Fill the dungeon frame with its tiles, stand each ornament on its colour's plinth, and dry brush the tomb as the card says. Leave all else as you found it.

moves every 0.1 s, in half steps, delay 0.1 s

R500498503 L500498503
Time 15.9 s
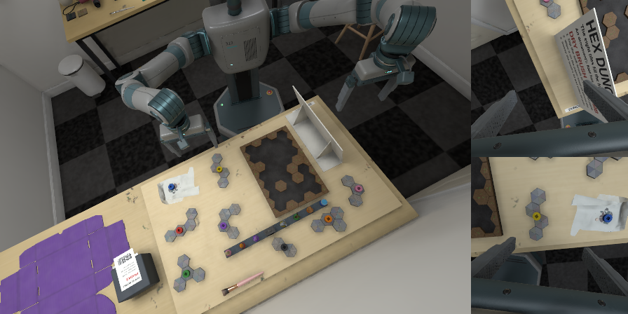C566 R442676331500600500402500480128e387646384 L582660356500600500402500480128e598630431

R500496503 L500496503
R500490503e506494497 L500490503e495494494
R500480503e506484497 L500480503e495484494
R500468503e504472496 L500470503e497472494
R500458503e504462496 L498460504e497464494
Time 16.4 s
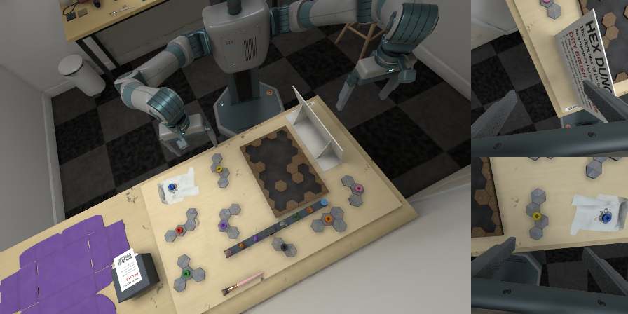C566 R442674331500600500402500480128e387644384 L582658356500600500402500480128e598629431

R500450503e506454497 L500450503e496454493
R499442501e507446499 L499440501e490448493
R499432501e510442499 L499432501e486442491
R500432503e510442499 L497432503e488444493
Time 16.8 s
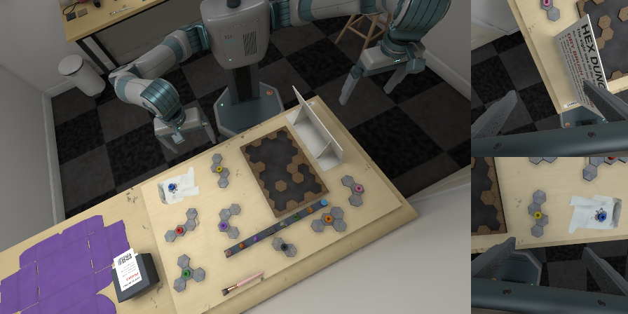C566 R442666331500600500402500480128e387637384 L582649356500600500402500480128e598621431

R500438503e509446497 L500438503e492446494
R500444503e506448497 L500444503e495450494
R500446503e506448497 L500446503e495450494
R500448503e504450499 L500448503e497452494
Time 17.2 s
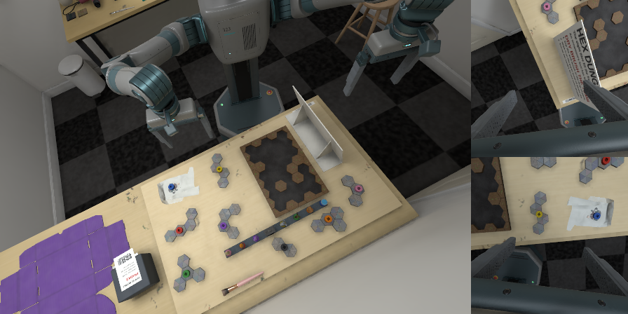C566 R442656331500600500402500480128e387627384 L582639356500600500402500480128e597611431

R500446503e506448497 L500446503e496450496
R500442503e506448497 L500444503e495448494
R500444503e506448497 L500446503e495448494
R500442503e506448497 L500444503e495450494
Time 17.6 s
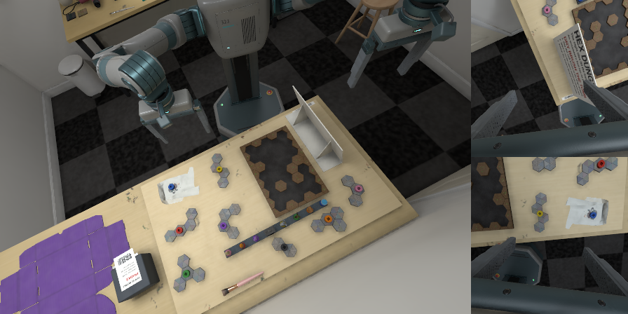C566 R442646331500600500402500480128e387618384 L582630356500600500402500480128e597602431

R499446501e506450497 L500446503e497450494
R499444501e506446497 L500442503e495448494
R500446503e506448497 L498446504e497448494
R500444503e506446497 L498444504e495448494
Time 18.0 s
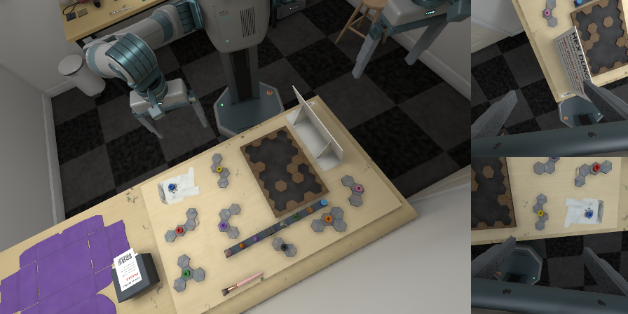C566 R442637331500600500402500480128e387609384 L582621356500600500402500480128e597593431

R500442503e506448497 L498444504e495448494
R500442503e506448497 L500442503e493448493
R500442503e506448497 L500442503e493448493
R500444503e506448497 L500444503e495448494
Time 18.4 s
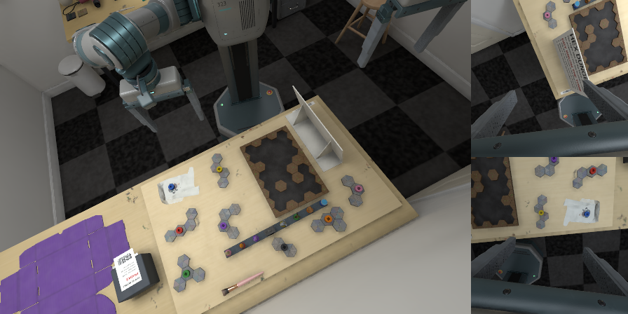C566 R442628331500600500402500480128e387599384 L582611356500600500402500480128e597584431

R500446503e506448497 L500446503e496450493
R500442503e506446497 L500444503e493448493
R500442503e506446497 L500442503e493448493
R500442503e506446497 L498442504e493446493
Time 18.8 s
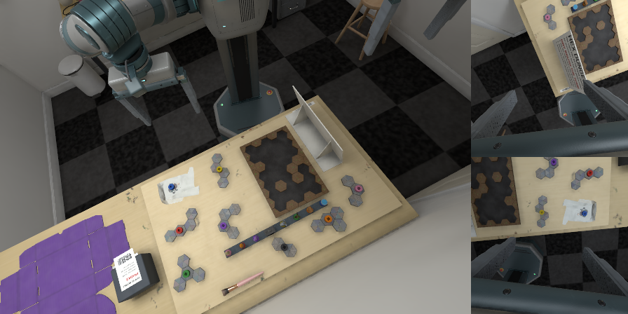C566 R442619331500600500402500480128e387590384 L582602356500600500402500480128e597574431

R500444503e506446497 L498442504e495446494
R500444503e506448497 L498444504e495448494
R500448503e504450496 L500448503e497450494
R500456503e502454496 L500456503e502454496
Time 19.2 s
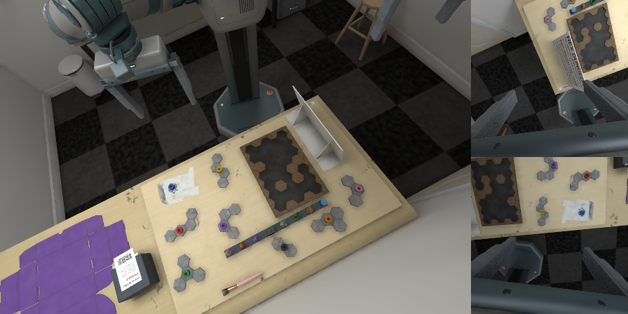C566 R442609331500600500402500480128e387580384 L582593356500600500402500480128e597565431

R500466503e502464496 L500466503e502464496
R498478504e503478497 L500478503e497478494
R498488504
hold
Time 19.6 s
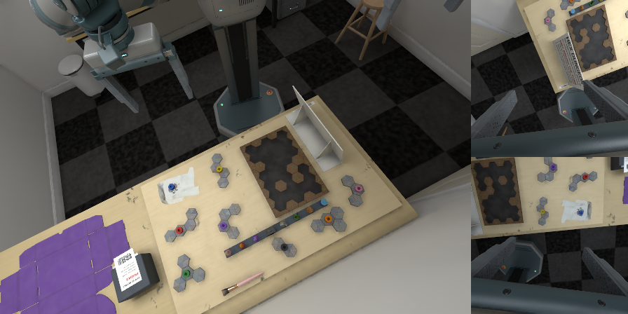C566 R442604331500600500402500480128e386574384 L582587356500600500402500480128e598558431

hold
hold
hold
hold
B503496502
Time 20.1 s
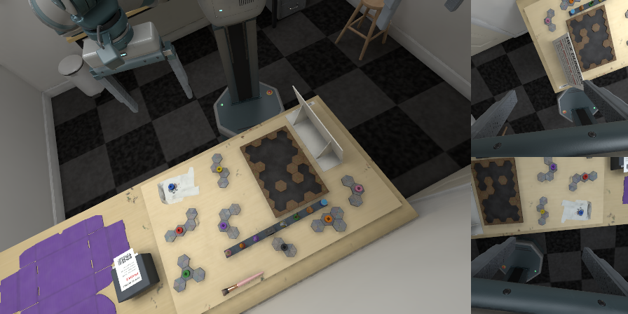C566 R442604331500600500402500480128e386573384 L582587356500600500402500480128e598557431

B508488504
B514480508
R493502496 B519472511
B524465513
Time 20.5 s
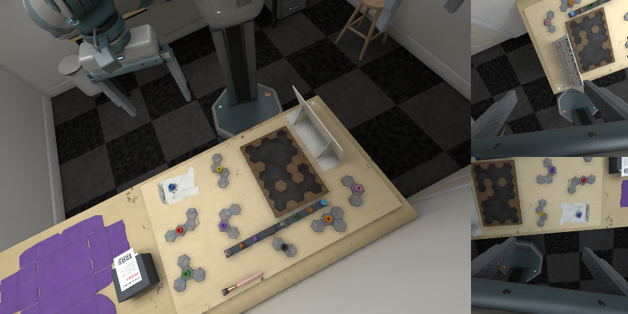C566 R441603326500600500402500478128e385573379 L581587354500600500402500478128e595557429

B529458516
B533453518
B536448520
B539444522
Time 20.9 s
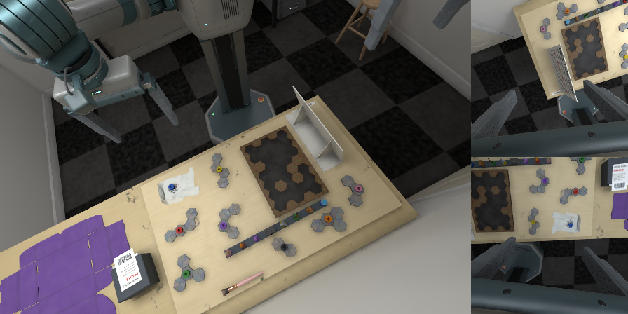C566 R434604309500600500403500474128e377573361 L572587342500600500403500474128e585557419

B541442523
B543440523
B543439523
B542440524
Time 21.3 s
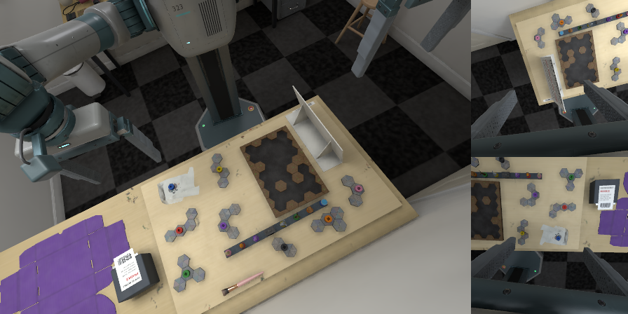C566 R427604285500600500405500468128e367573334 L563587327500600500405500468128e571557406

B541442523
B539445522
B536448520
B532453518
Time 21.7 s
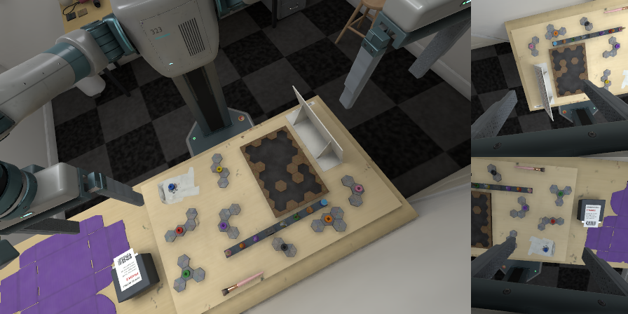C566 R422604261500600501408500461128e358573306 L554587312500600500408500462128e558557391

B529459516
B524465513
B519472510
B513480508
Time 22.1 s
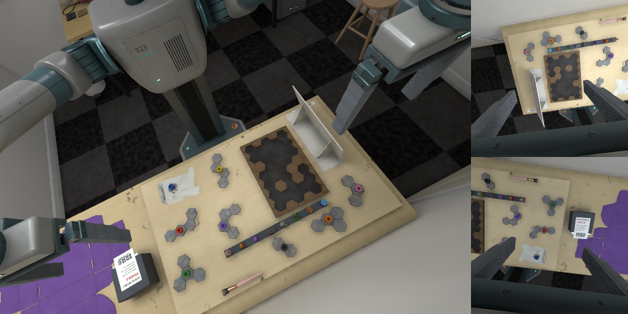C566 R419604244500600501409500458128e353573285 L549587301500600500409500458128e549557379

B508489505
hold
hold
hold
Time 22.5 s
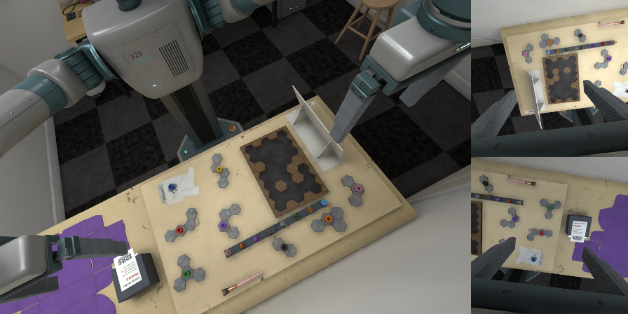C566 R419604240500600501410500457128e352573278 L548587298500600500410500457128e546557376

hold
hold
R496514507503514500500e497498500 L480512499e500500500
R494530520504530502500e483494505 L462526506500502500500e504494513
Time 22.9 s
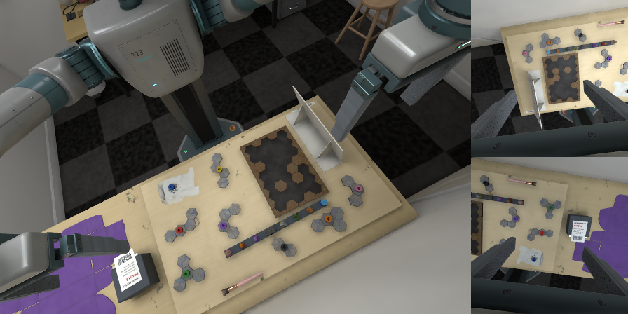C566 R419604240500600500410500457128e352573278 L548587299500600500410500457128e546557375

R490556539507560504500e464482512 L430550510499504499500e509488524
R485578555510584505500e454482515 L405570512497506500500e512496522
R482600566512604507500e452498510 L382584512499506501500e512508510
R481612570514614509500e455520501 L375594510499506501500e510520496
